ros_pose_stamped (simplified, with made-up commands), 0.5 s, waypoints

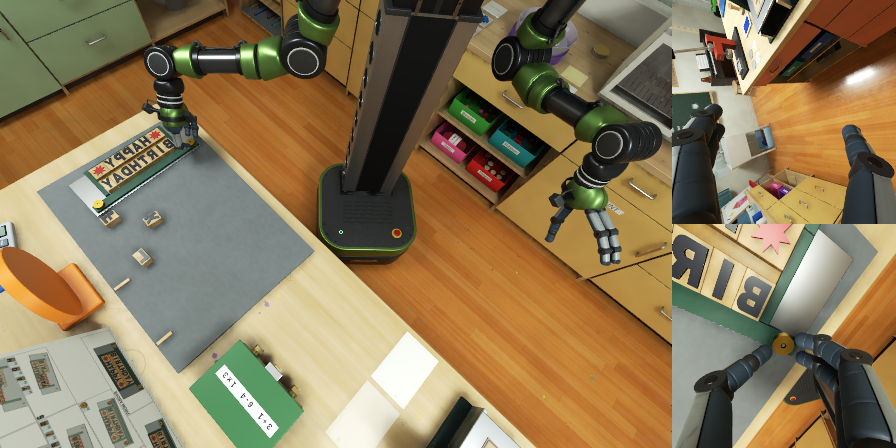R 98 -660 46, -11 1 -99, -98 15 11, 25, tips 0 -22 145, 12 20 146, -12 20 147. L 495 294 252, 77 14 -62, -61 -9 -78, 126, tips 0 75 145, 12 -74 147, -12 -74 147. Base. Camera 734 -315 869, -41 10 -91, 2 99 10
right_pose: {position: {x: 0.0981, y: -0.6596, z: 0.0459}, orientation: {x: 0.652, y: -0.756, z: -0.039, w: 0.039}}
right_gripper: {position: 0.0248}
right_thumb: {thumb_x: 0.0000, thumb_y: -0.0217, thumb_z: 0.1454}
right_index: {index_x: 0.0115, index_y: 0.0205, index_z: 0.1464}
right_middle: {middle_x: -0.0115, middle_y: 0.0200, middle_z: 0.1469}
left_pose: {position: {x: 0.4953, y: 0.2942, z: 0.2515}, orientation: {x: -0.685, y: 0.583, z: -0.278, w: 0.336}}
left_gripper: {position: 0.1261}
left_thumb: {thumb_x: 0.0000, thumb_y: 0.0752, thumb_z: 0.1454}
left_index: {index_x: 0.0115, index_y: -0.0740, index_z: 0.1466}
left_middle: {middle_x: -0.0115, middle_y: -0.0740, middle_z: 0.1466}
base: {forward: 0.0000, left: 0.0000, turn_left: 0.000}

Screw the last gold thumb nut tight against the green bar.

right_pose: {position: {x: 0.0979, y: -0.6585, z: 0.0474}, orientation: {x: 0.957, y: -0.284, z: -0.014, w: 0.055}}
right_gripper: {position: 0.0274}
right_thumb: {thumb_x: 0.0000, thumb_y: -0.0222, thumb_z: 0.1454}
right_index: {index_x: 0.0115, index_y: 0.0212, index_z: 0.1464}
right_middle: {middle_x: -0.0115, middle_y: 0.0216, middle_z: 0.1468}
left_pose: {position: {x: 0.4953, y: 0.2939, z: 0.2517}, orientation: {x: -0.686, y: 0.583, z: -0.278, w: 0.335}}
left_index: {index_x: 0.0115, index_y: -0.0741, index_z: 0.1465}
left_middle: {middle_x: -0.0115, middle_y: -0.0741, middle_z: 0.1465}
base: {forward: 0.0001, left: 0.0001, turn_left: 0.000}
